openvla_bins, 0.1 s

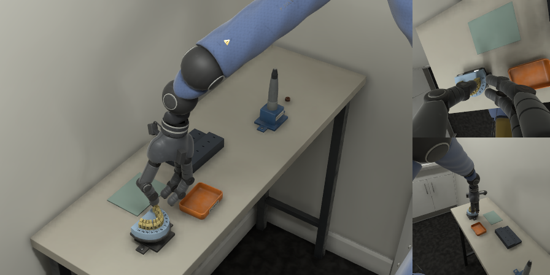R -103 135 1492, -18 84 51, 81 -17 56, 16, tips 0 -20 177, 15 18 178, -15 18 178. Base. Camera 1126, 0 -79 -62

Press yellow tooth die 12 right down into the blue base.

128 129 129 128 128 128 26 128 128 128 128 128 128 128 128 128 128 128 128
